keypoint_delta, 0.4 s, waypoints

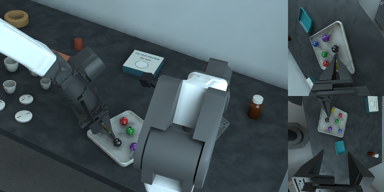R 116 702 794, -6 89 44, 62 -31 72, 75. L -17 828 895, 50 85 16, -75 52 -41, 3. Camera 852, 5 61 79, 100 -8 0

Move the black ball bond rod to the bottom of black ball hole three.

R500500500503498503497501497 L500501500488509494511494506
